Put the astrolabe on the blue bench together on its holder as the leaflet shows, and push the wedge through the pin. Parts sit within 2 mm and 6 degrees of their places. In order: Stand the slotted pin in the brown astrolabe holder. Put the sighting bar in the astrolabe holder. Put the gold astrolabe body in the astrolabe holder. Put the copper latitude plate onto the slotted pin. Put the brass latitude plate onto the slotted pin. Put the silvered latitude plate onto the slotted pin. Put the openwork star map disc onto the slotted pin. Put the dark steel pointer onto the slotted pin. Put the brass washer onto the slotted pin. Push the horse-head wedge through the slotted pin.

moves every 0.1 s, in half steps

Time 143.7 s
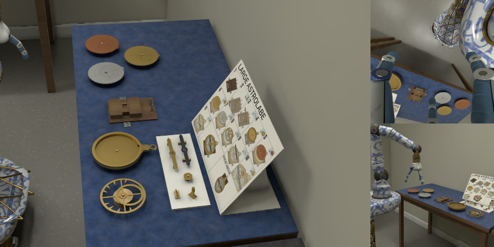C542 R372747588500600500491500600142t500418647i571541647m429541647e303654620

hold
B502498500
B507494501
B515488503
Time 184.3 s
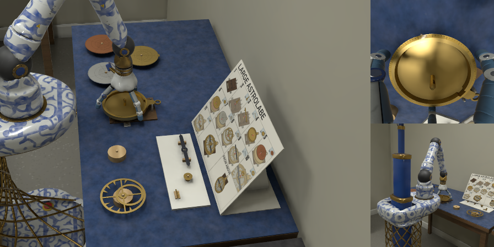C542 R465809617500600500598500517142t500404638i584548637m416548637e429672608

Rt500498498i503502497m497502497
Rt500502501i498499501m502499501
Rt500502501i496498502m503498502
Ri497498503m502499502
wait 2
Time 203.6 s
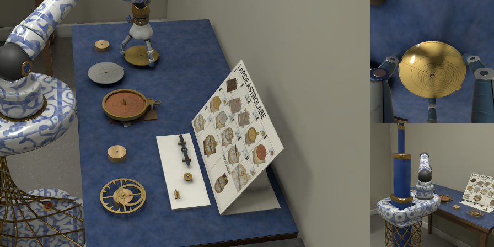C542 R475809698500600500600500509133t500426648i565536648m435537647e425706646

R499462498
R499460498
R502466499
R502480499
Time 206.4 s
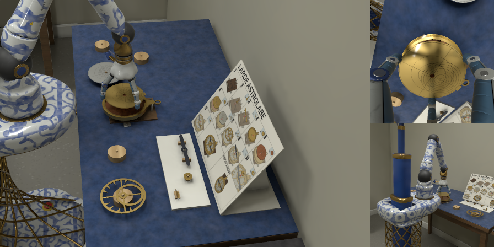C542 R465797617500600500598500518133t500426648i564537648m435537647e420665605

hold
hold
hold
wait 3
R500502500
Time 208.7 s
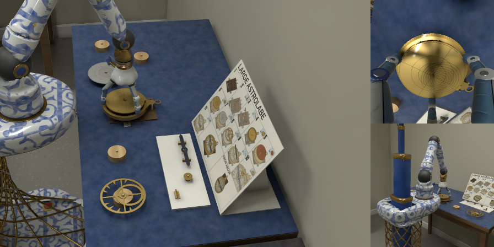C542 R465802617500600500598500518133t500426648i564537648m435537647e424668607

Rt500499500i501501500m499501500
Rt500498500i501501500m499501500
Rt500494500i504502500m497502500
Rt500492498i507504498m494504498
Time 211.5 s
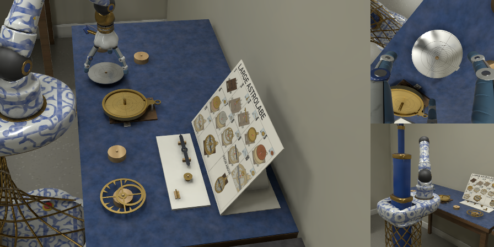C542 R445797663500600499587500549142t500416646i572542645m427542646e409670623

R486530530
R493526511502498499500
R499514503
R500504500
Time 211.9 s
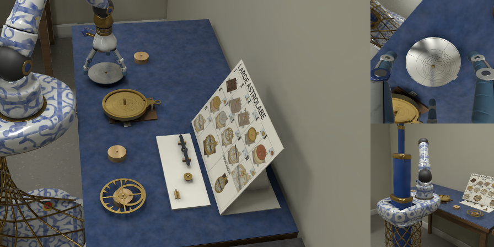C542 R444801666500600500586500551142t500416646i572542645m427542646e410674628

hold
hold
hold
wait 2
R499510503
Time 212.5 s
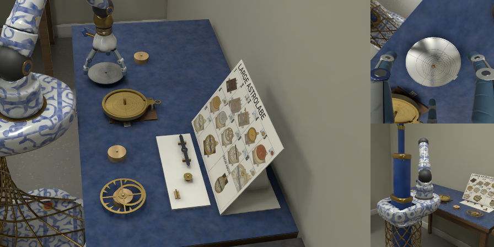C542 R444802666500600500586500551142t500416646i572542645m427542646e410674628

R497520507
R497528507
R498530504
R500528500
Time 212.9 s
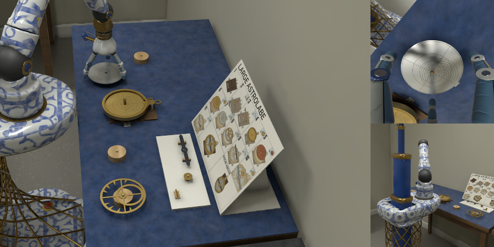C542 R443808667500600500586500551142t500416646i572542645m427542646e411677631

R500522500
R499512498
hold
R500500500
hold
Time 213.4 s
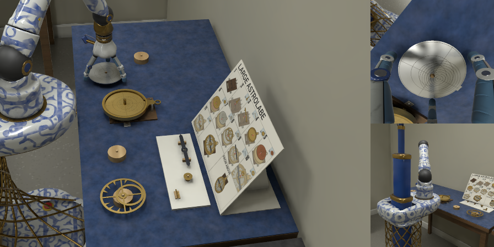C542 R443810667500600500586500550142t500416646i572542645m427542646e412678632

Rt500508501i493496501m505497501
Rt500513501m509495501
Ri494496501m506497501
Rt500499500i495497500m504497500
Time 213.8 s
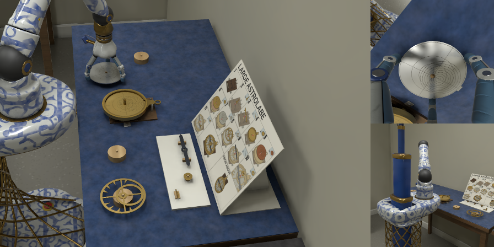C542 R443810667500600500586500550136t500425646i566538646m434538646e412679632

Rt500498501i495497502m503498502
Rt500504502i490494503m510494503
Rt500511503i484491504m516491504
Rt500512502i483491503m517491503
Ri483491503
hold
Rt500510502
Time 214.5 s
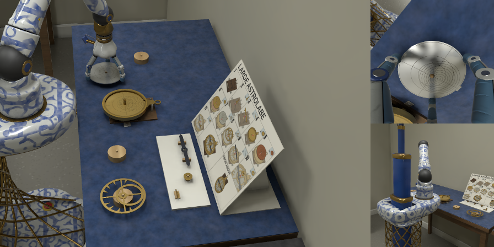C542 R443810667500600500586500551133t500425647i564537647m436537647e412678632

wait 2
R500492500
R500484500
R500472500
R499464498
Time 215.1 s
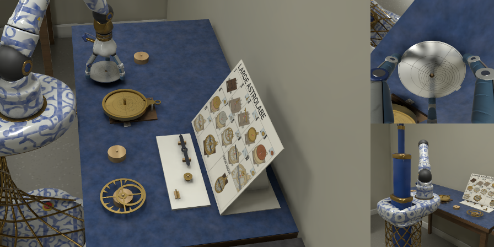C542 R443807667500600500586500551133t500425647i564537647m436537647e412677631

R499460498
R500466500
R500480500
hold
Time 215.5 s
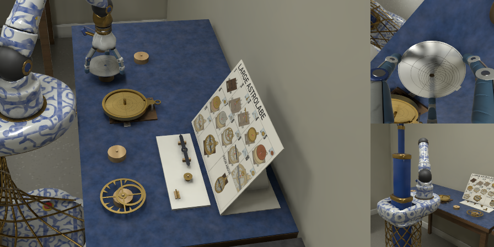C542 R443801667500600500586500550133t500425647i564537647m436537647e409673628

hold
R505492490500502500500
R511484476500504500500
R521474454501506502500
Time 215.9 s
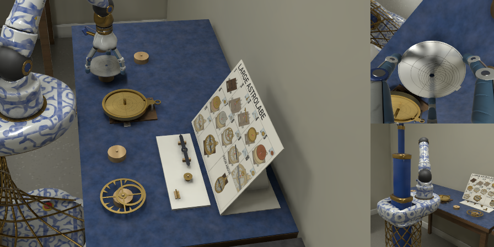C542 R445799664500600500587500549133t500425647i564537647m436537647e409672626

R529468434499510503500
R538472417498514501500
R543480407499518498500
R546488400500522500500
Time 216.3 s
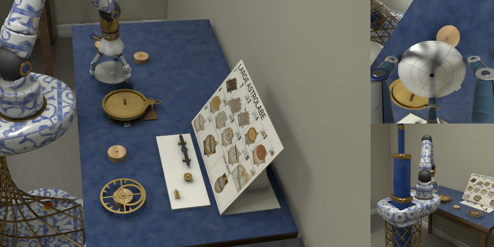C542 R453794646500600500592500539133t500425647i564537647m436537647e412667616

R546494397498522501500
R546498397498522501500
R546496400497520499500
R538500414497518499500
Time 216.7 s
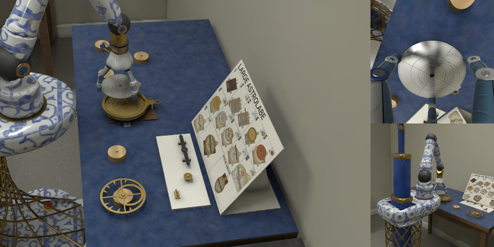C542 R462794625500600500597500525133t500425647i564536647m436537647e416665607

R531504433499516498500
R518512460
R507518481e514510508
R502512496498500501500e509510514
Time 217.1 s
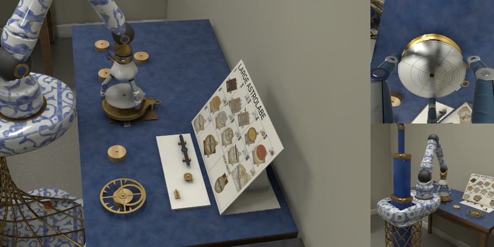C542 R465797617500600500598500520133t500425647i564536647m436537647e420665605

hold
R500498500
hold
hold
hold
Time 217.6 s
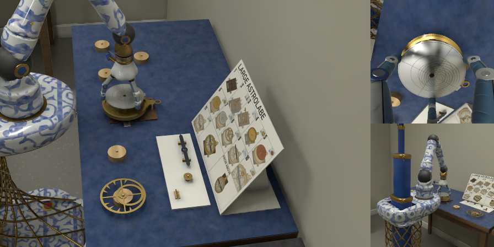C542 R465797617500600499598501520133t500425647i564536647m436537647e420666606

hold
R500502500
R500506500
R499508498
R499508498
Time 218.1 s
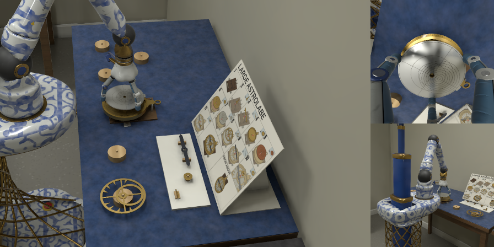C542 R465799617499600499598501519133t500425647i564536647m436537647e421667607

R500508500
R500510500
R500512500
R500512500
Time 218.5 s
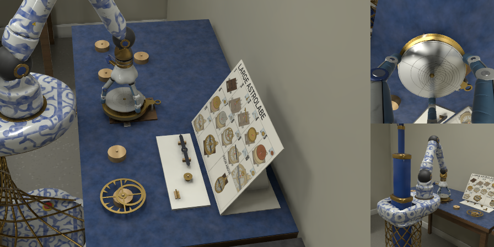C542 R465801617499600499598501520133t500425647i564536647m436537647e423668607

R500506500501500497500
hold
hold
hold
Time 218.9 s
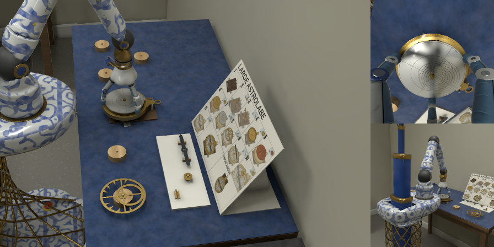C542 R465802617501600499598500520133t500425647i564536647m436537647e424668608

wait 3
R500500500t500506501i492496502m508496502
Rt500499500i500500501m500500501
Ri501500500m499500500
Rt500498500i501501500m499501500
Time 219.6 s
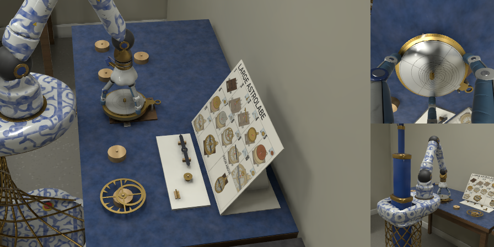C542 R465802617501600500598499520135t500424647i565537647m435537648e424669608

Rt500497500i503502500m497502500
Rt500492498i507505498m493505498
hold
Rt500496499i504503499
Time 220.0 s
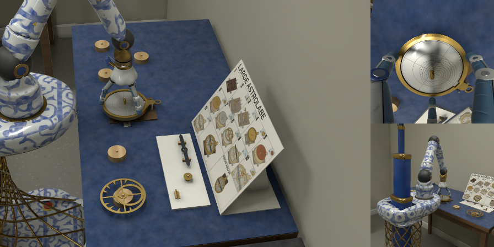C542 R465802617501600500598499520142t500417646i570541646m429541646e424668608

hold
hold
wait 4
R500486500
R501472497
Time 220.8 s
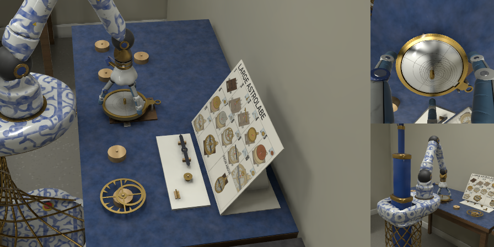C542 R465801617501600499598500520142t500416646i572542646m428542646e423668607

R500460481
R502456461
R505470429
R506490404
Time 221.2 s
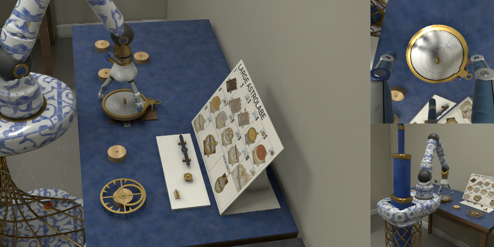C542 R466793609501600500598499520142t500416646i572542646m428542646e418663601

R509502390
R508502389
R509502390
R509502390498502501500
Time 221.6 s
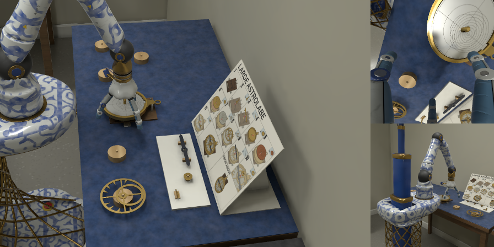C542 R467794586501600500598499520142t500416646i572542646m428542646e421662590

R509502390
R508502389
R508502389
R509500390
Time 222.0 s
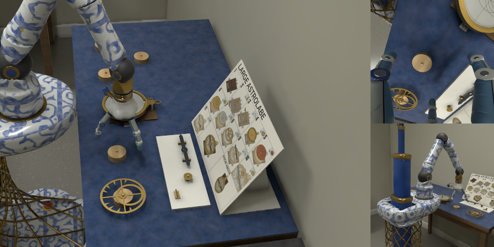C542 R469794563500600500598500519142t500416646i572542646m428542646e425663580

R509500390
R511502389
R511502389
R510502388
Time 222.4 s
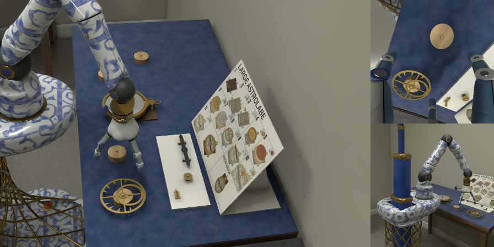C542 R470795540500600500598500519142t500416646i572542646m428542646e429666569

R508500389498502501500e522524453
R508502393e523526455
R508510408e523528455
R507520425e520528457
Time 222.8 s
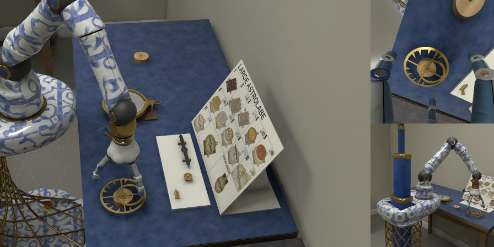C542 R471796518499600500598501518142t500416646i572542646m428542646e434672558

R504526455e517524470
R503526482e514518484
R501516497
hold
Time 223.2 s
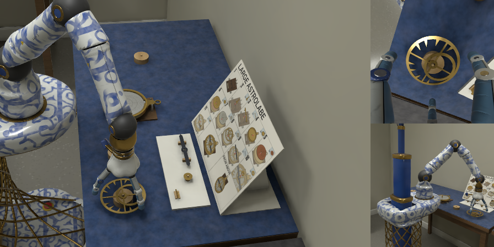C542 R472801512500600500598500518142t500416646i572542646m428542646e437676554

hold
hold
R500500500
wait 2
R497510507
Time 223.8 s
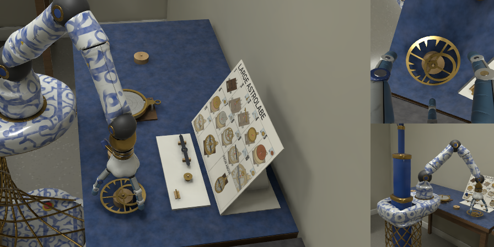C542 R472801512500600500598500518142t500416646i572542646m428542646e437676554

R495520510
R496528509
R496532505
R498530501
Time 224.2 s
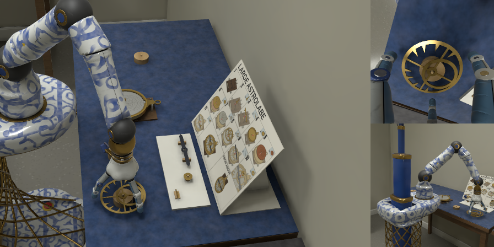C542 R471807513500600500598500518142t500416646i572542646m428542646e439678552

R498526501
R501514502
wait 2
Rt500505501i497498501m501499501
Rt500511501i493495501m506496501
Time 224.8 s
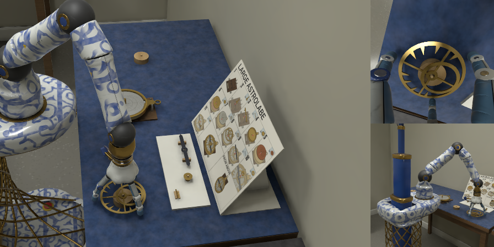C542 R471810513500600500598500518142t500417646i572542646m428542646e440680551

Rt500512501i490494501m509494501
Rt500504500i496497500m505497500
Rt500496500i496498500m504498500
Rt500500501i497498502m504498502
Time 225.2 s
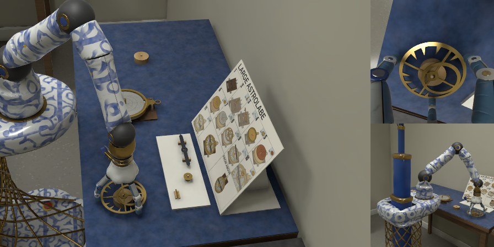C542 R471810513500600500598500518135t500425647i565537647m434538646e440680551

Rt500504502i492496503m508496503
hold
Rt500505501i492496502m508496502
Ri492496501
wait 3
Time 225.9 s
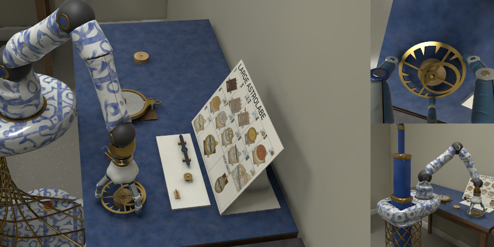C542 R471810513500600500598500518132t500426647i564536647m436537647e440680551

R499494498
R499484498502500499500
R500470500
R498462501
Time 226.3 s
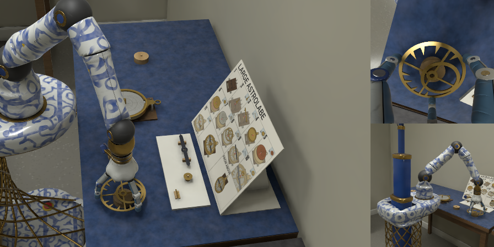C542 R471806513500600500598500518132t500425647i564536647m436537647e438678552

R498462501
R500468500
R500482500
hold
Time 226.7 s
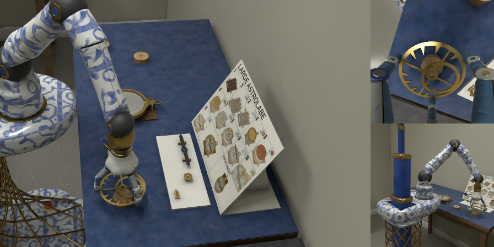C542 R471800513500600500598500518132t500425647i564536647m436537647e436675554

hold
R499494510
R498486523
R497476544
R496472564
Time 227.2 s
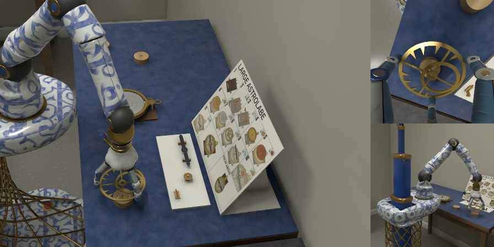C542 R471798518500600500598500518132t500425647i564536647m436537647e434672557

R495476581
R493482594
R493490601
R492496604
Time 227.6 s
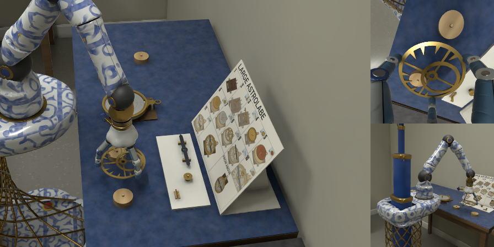C542 R470794537500600500598500518132t500425647i564536647m436537647e429666568

R492498604
R493498606501500502500
R492498604e486490556
R492498604e486492556
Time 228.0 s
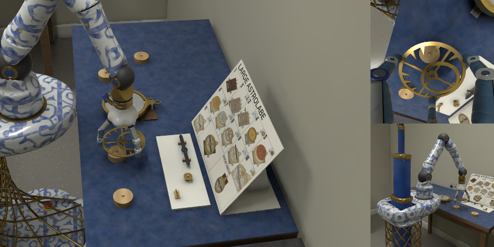C542 R469794559500600499598500518132t500425647i564536647m436537647e425663579

R493498606e484494550
R492498604e484496543
R492498604500500500500e484498543
R492498604i491497502e486500542
